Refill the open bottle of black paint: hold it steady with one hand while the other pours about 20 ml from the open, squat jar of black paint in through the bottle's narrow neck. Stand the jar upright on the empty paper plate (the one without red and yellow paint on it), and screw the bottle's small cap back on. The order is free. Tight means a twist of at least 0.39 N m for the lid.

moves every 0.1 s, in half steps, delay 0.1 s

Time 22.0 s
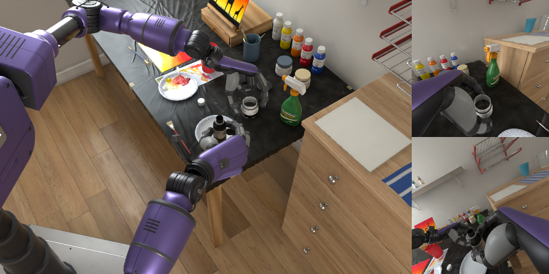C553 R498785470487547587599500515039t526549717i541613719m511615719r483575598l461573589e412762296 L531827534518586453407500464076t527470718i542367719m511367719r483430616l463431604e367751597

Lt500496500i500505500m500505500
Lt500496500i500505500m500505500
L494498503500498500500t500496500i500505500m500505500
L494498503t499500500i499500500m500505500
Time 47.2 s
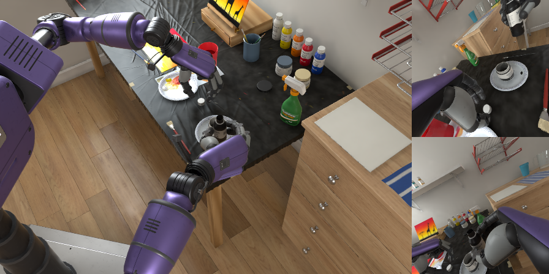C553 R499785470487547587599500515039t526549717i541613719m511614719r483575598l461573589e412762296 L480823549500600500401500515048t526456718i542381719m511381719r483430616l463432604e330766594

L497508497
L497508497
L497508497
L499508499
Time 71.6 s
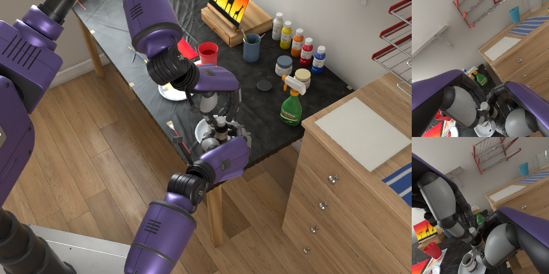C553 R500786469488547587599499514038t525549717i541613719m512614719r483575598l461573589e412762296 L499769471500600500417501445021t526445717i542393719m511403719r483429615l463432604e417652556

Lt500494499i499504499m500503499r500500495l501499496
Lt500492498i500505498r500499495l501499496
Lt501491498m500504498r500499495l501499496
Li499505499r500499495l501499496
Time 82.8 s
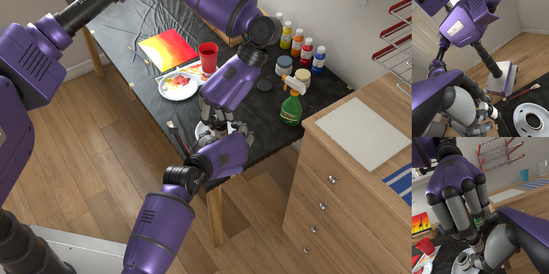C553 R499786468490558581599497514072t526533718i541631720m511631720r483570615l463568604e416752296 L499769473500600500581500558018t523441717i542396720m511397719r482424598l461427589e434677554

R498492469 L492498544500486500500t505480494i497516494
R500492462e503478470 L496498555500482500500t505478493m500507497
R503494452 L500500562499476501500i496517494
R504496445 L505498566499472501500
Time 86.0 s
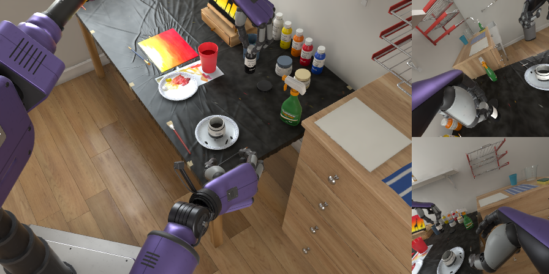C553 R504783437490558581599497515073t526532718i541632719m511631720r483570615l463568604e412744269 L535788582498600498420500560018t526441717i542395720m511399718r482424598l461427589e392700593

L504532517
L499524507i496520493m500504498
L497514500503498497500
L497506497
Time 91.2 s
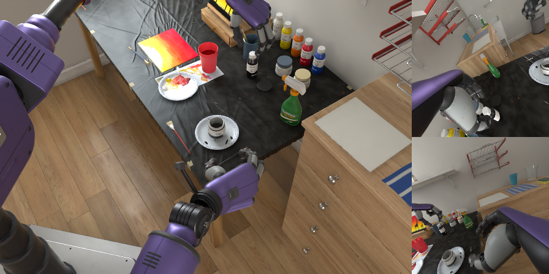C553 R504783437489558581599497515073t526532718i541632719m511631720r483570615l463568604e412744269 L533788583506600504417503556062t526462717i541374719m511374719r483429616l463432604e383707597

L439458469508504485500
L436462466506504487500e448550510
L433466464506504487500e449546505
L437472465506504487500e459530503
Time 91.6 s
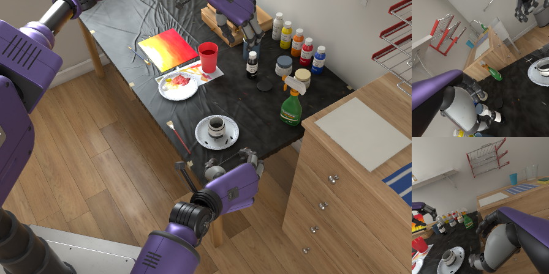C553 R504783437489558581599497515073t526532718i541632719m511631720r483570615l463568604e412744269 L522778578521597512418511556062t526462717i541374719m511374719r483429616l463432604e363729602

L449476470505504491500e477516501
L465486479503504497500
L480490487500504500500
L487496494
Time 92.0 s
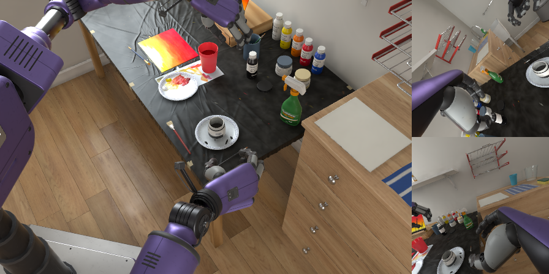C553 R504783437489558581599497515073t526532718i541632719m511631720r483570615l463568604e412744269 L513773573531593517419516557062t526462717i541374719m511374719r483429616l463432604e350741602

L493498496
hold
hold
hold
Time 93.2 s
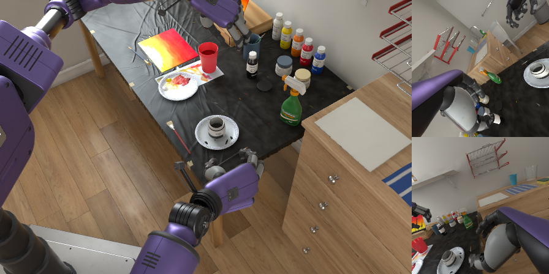C553 R504783437490558581599497515073t526532718i541632719m511631720r483570615l463568604e412744269 L512773572529594516420515558062t526462717i541374719m511374719r483429616l463432604e350741602

hold
hold
hold
hold
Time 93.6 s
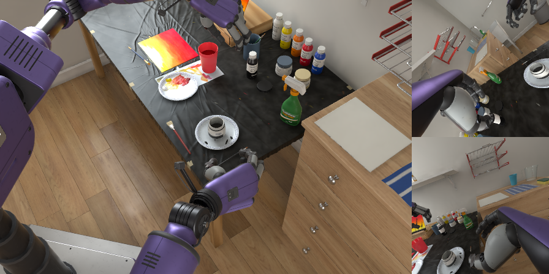C553 R504783437490558581599497515073t526532718i541632719m511631720r483570615l463568604e412744269 L512773572530594516420515558062t526462717i541374719m511374719r483429616l463432604e350741602

hold
hold
hold
hold
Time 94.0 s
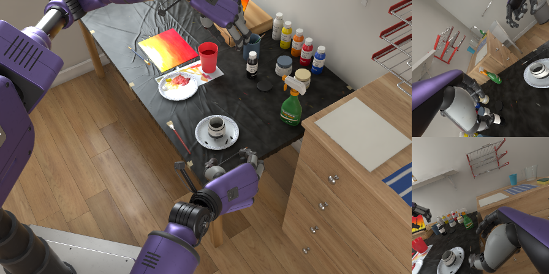C553 R504783437490558581599497515073t526532718i541632719m511631720r483570615l463568604e412744269 L512773572530594516420515558062t526462717i541374719m511374719r483429616l463432604e350741602

hold
hold
hold
hold
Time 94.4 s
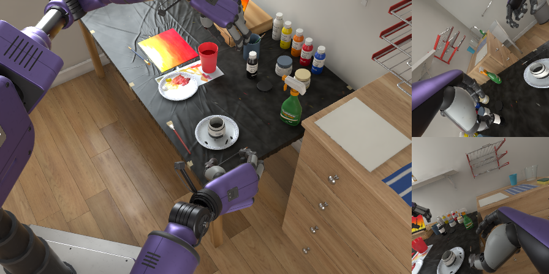C553 R504783437490558581599497515073t526532718i541632719m511631720r483570615l463568604e412744269 L512773572530594516420515558062t526462717i541374719m511374719r483429616l463432604e350741602

done
